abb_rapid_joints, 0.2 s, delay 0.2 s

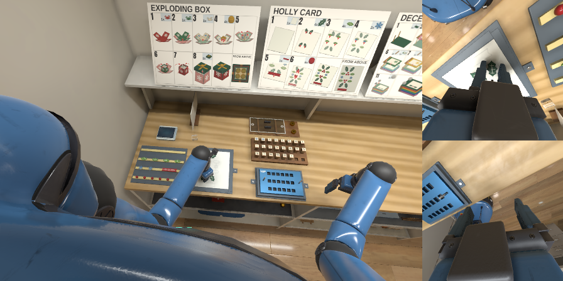R joints 19 18 79 0 -97 -19, 521 -367 117, 0 0 -100, 0 -100 0, 94. L joints -3 -3 87 0 -84 155, 410 201 15, 0 0 -100, 46 89 0, 29. Torso joints 814. Base. Head 23 58. Camera 94 27 919, 49 21 -85, 39 -92 0
T_ROB_R: MoveAbsJ [19.0,17.9,79.1,0.0,-97.1,-19.0], vmax, fine, tool0;
T_ROB_R: g_MoveTo 94.0;
T_ROB_L: MoveAbsJ [-2.5,-3.0,87.3,0.0,-84.2,155.1], vmax, fine, tool0;
T_ROB_L: g_MoveTo 28.9;
Set_torso [813.6];
Set_base [0.0,0.0,0.0];
Set_head [22.8,57.9];

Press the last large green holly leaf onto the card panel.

T_ROB_L: MoveAbsJ [-2.3,-3.1,88.8,0.0,-85.7,154.8], vmax, fine, tool0;
Set_base [-0.1,0.0,0.0];
